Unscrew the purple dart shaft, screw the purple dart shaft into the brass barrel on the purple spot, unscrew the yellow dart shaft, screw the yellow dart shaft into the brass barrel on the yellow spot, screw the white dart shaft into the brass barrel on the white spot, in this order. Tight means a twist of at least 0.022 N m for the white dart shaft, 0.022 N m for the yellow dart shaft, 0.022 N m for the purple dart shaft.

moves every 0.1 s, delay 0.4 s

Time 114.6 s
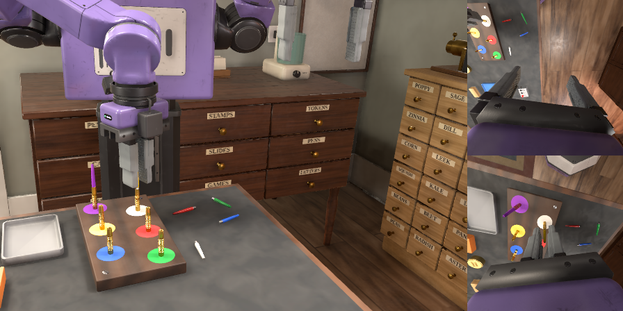C521 R464578417500600500574500568016e391489441 L531525415500600500597500523094e520462498

R500500500500571500500
R500500500500571500500
R500499500500571500500e523486523
R500499500500567500484
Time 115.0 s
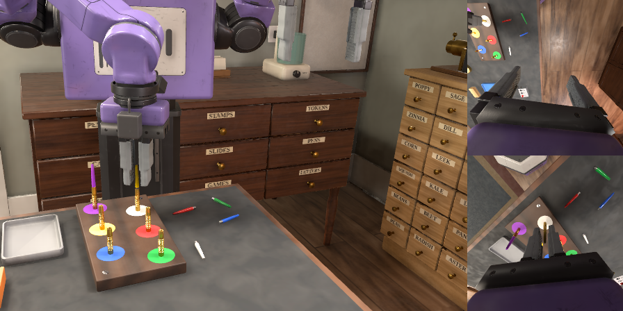C521 R464578417500600500596500474016e400479449 L531525415500600500597500523094e520462498

R500499500500546500500
R499500500500523500500
R499500500
R499500500500496500500
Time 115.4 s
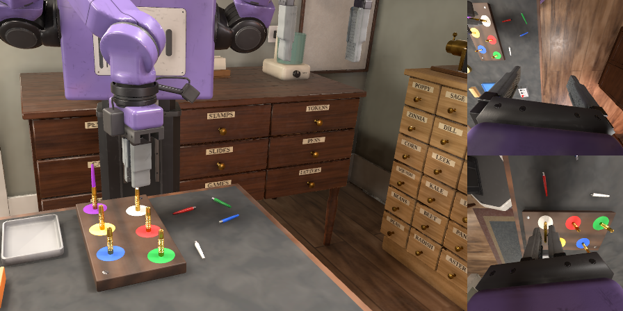C521 R464577417500600500540500409016e408474457 L531525415500600500597500523094e520462498

R499500500500474500500
R499500501500451500500e482507482
R499500500500435500500
R499500500500430500500e474515475
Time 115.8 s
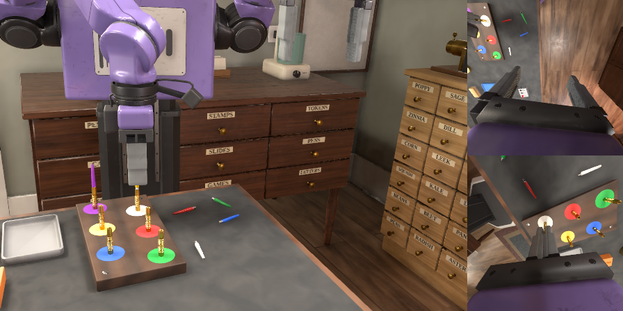C521 R464577416500600500521500402004e411473459 L531525415500600500597500523094e520462498

R499500500500429500500
R500500500500429500500
R500500500501429500500e478521477
R500500500501429500500
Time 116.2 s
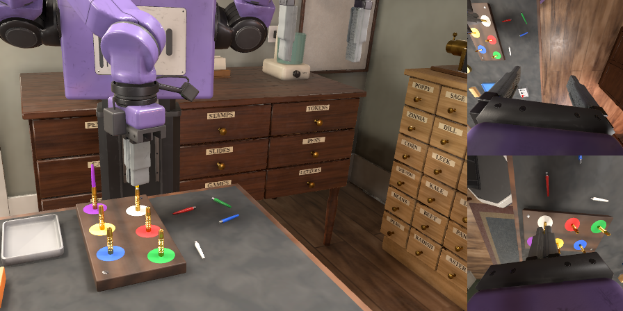C521 R464577417500600500580500440004e403477452 L531525415500600500597500523094e520462498

R500500500501429499500e479525479
R500500500500429499500
R501501500500429499500e483526484
R501501500500429500500
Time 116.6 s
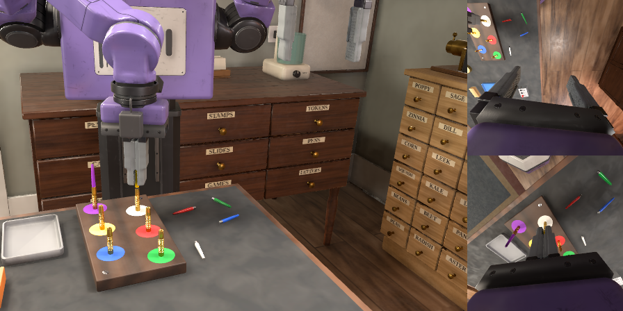C521 R464577417500600500597500525004e395484445 L531525415500600500597500523094e520462498

R501501500500429500500e487527486
R501501500500428500500
R501501501500428499500e489527488
R501501501500429499500
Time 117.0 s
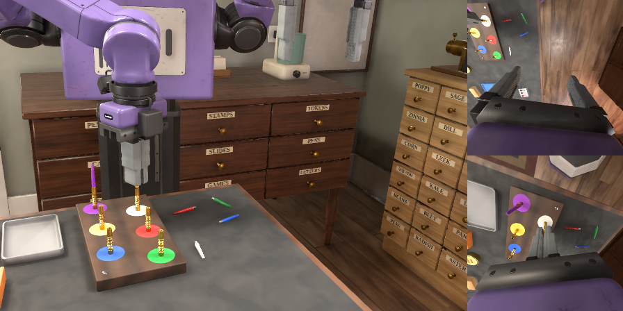C521 R464577416500600500541500591004e389492439 L531525415500600500597500523094e520462498

R501501501500429499500e492527491
R501501501500429500500
R501501502500429500500e495528493
R501501502501429500500
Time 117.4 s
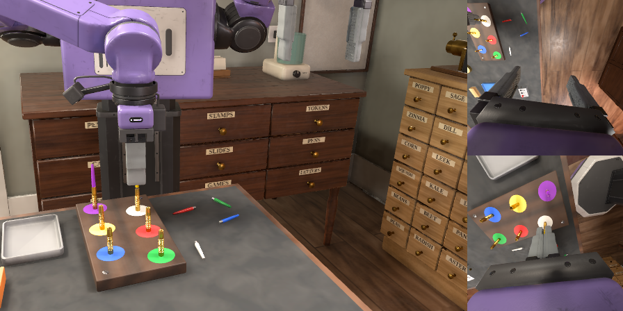C521 R464577416500600500454500589004e385501435 L531525415500600500597500523094e520462498

R501501502501428500500e496526495
R500501502501428500500
R500501502500428500500e497524497
R500501502500433500500
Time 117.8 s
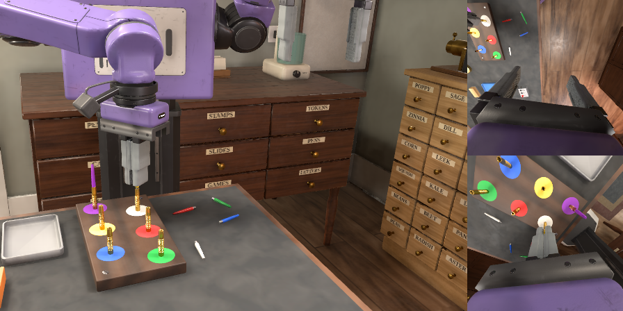C521 R464577416500600499405500531004e383508433 L531525415500600500597500523094e520462498

R500501502500454500500
R499501502501477500500
hold
hold
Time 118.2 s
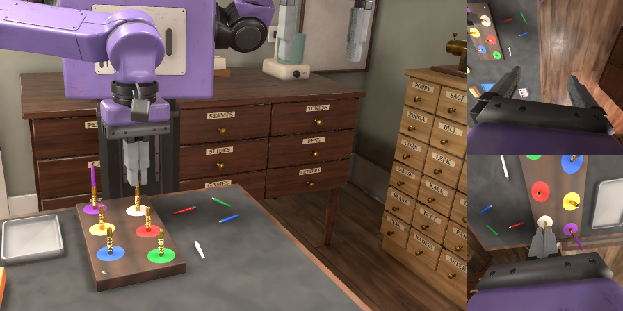C521 R464577416500600499423499436004e382518432 L531525415500600500597500523094e520462498

hold
R499501502500501500512
hold
hold
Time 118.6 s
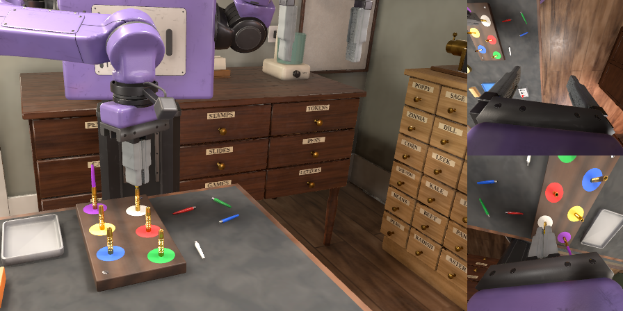C521 R464577416500600500437500422004e381520431 L531525415500600500597500523094e520462498

hold
R501500500501504501500
R501499500501525500500e503496500
R500499500500549500500
R500499501500565500500e502481502
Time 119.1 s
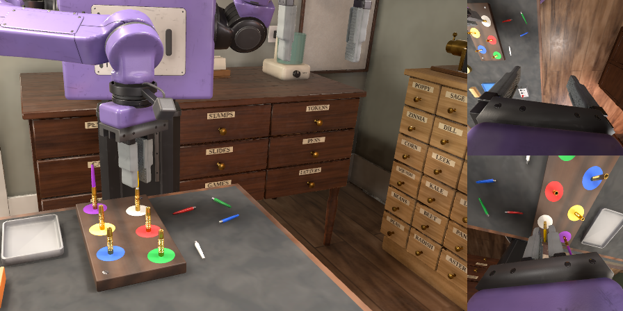C521 R464577417501600499437500422016e381520431 L531525415500600500597500523094e520462498

R500499501500570500500
R500499500500571500500e503477504
R500499500500572500500
R500500500500571500500e505478505
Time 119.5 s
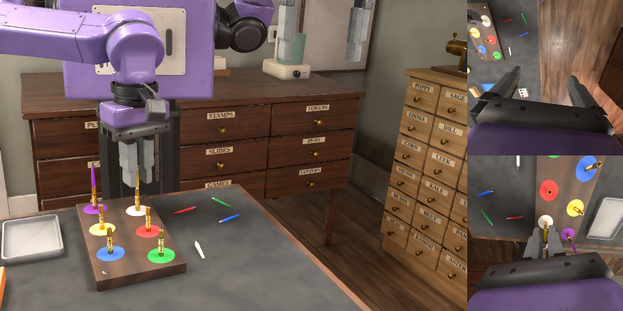C521 R464577416500600500413500451016e382516432 L531525415500600500597500523094e520462498

R500499500500571500500
R500500500501571500500e506478506
R500499500501572500500
R500500500500571500500e508477509
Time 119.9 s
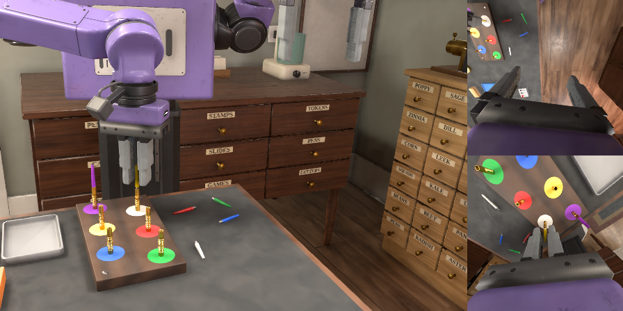C521 R464577417500600500404500527016e383509433 L531525415500600500597500523094e520463498

R500499500500571500500
R500500501500571500500e511477511
R500499500500571500500
R499500500500571500500e514477513
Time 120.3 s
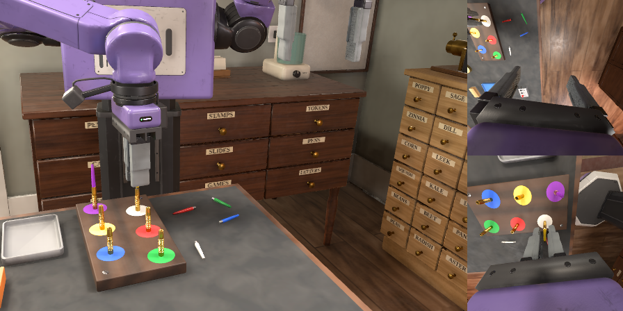C521 R464577417500600500471500596016e386498436 L531525415500600500597500523094e520462498

R500499500500571500500
R500499500501571500500e516478516
R500499500501571500500
R500500500500571500500e519480519
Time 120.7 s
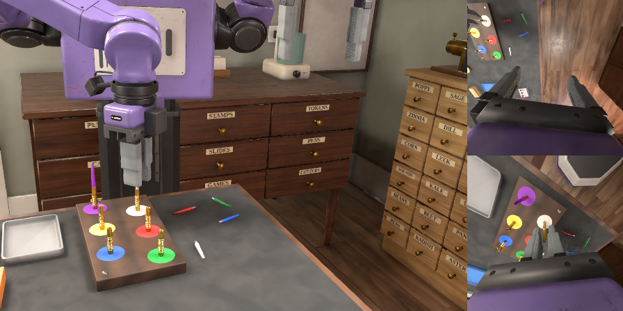C521 R464577417500600500557500582016e391489441 L531525415500600500597500523094e520462498

R500500500500571500500
R500500500500571500500
R500499500500571500500e522484522
R500499500500571500500
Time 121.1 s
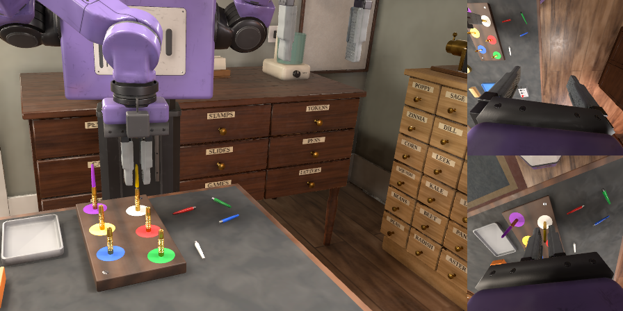C521 R464577417500600500600500507016e398481447 L531525415500600500597500523094e520462498

R500500500500567500484
R499500500500547500500
hold
hold
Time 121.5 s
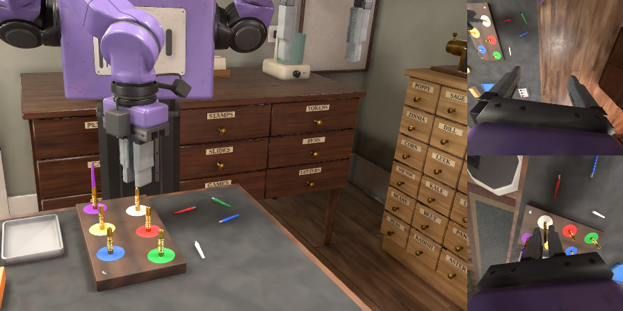C521 R464577417500600500575500434016e404476453 L531525415500600500597500523094e520462498

R499500500500496500500
R499499501500475500500e489504490
R499498501500451500500
R500498501500434500500e475511477
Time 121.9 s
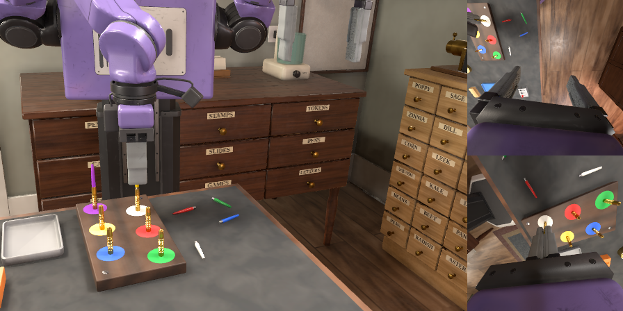C521 R464577416500600500521500402004e410473459 L531525415500600500597500523094e520462498

R500497500500429500500
R500497500500428500500e474517475
R500497500500429500500
R500497500500429500500
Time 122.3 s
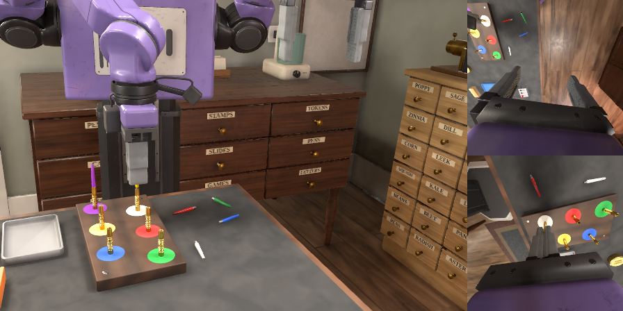C521 R464577416500600500555500417004e405475454 L531525415500600500597500523094e520462498

R500497500501429499500e478522480
R500497500500429499500
R500497500500429499500e480525481
R501497500500429500500
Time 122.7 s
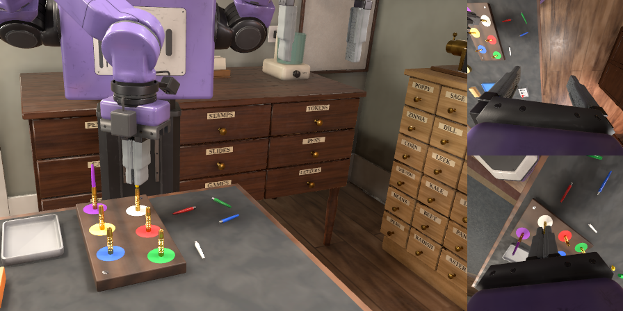C521 R464577417500600500598500481004e399480448 L531525415500600500597500523094e520462498

R501497500500429500500e485526485
R501497501500429500500
R501497501500429499500e487526488
R501497501500429499500
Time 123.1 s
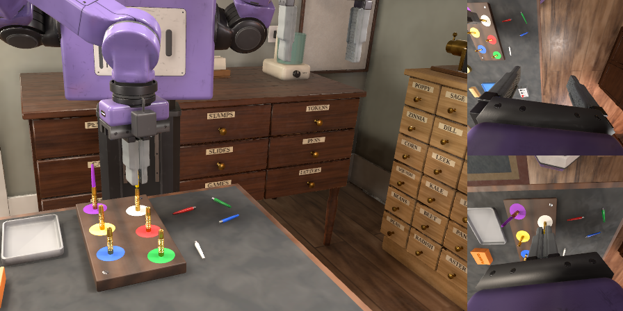C521 R464577416500600500569500573004e390490440 L531525415500600500597500523094e520462498

R501497501500429499500e491526490
R501497501500429499500
R501497501500428499500e493525493
R501497502500428499500
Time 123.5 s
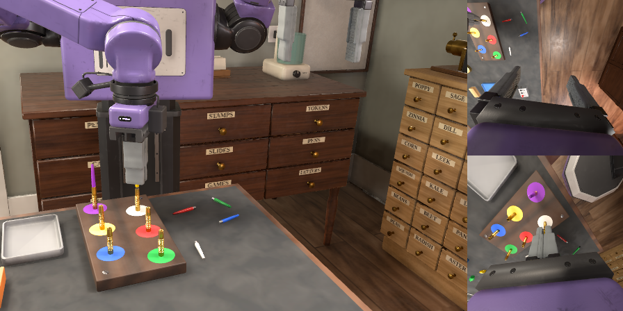C521 R464577416499600500497500600004e387497437 L531525415500600500597500523094e520462498

R501498502500429499500e494523495
R500498502500429499500
R500498502500429500500e497524496
R500498502500428500500
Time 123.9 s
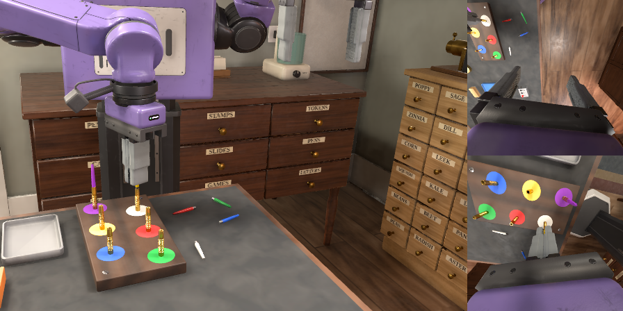C521 R464577416500600500414500551004e383508433 L531525415500600500597500523094e520463498

R500498502500433500500e498522498
R500498502501454500500
R500498501500477500500
hold
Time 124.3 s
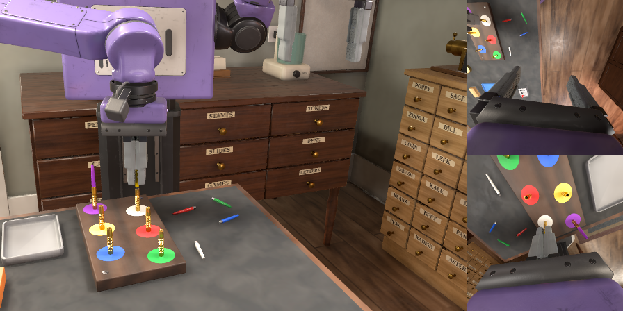C521 R464577416500600500403500475004e382514432 L531525415500600500597500523094e520462498

hold
hold
R499498501501500500512 L500500501
hold
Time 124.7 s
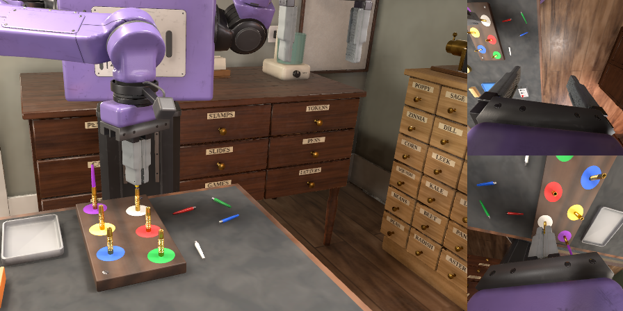C521 R464577416500600500436500423004e382520431 L531525415500600500597500523094e520463498

hold
hold
R500500500500505500500
R500501500500525500500e501495500
